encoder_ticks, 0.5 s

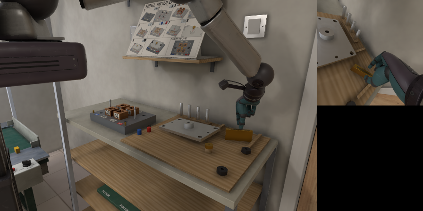R joints 23 84 -4 50 -122 -45 73, 683 -164 80, 0 0 -100, 74 67 0, 14, tips 15 26 124, 16 67 126, 6 43 74, -10 40 66, -22 39 60. Torso joints 875. Base. Camera -9 -557 380, 58 76 -29, 80 -60 -1
2310,2999,2006,2616,657,1534,2880,14,15,26,124,16,67,126,6,43,74,-10,40,66,-22,39,60,875,0,0,2048

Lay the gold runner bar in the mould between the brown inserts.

2311,3040,2007,2586,666,1541,2869,15,15,25,125,15,67,126,6,43,74,-9,40,66,-22,39,60,875,0,0,2048
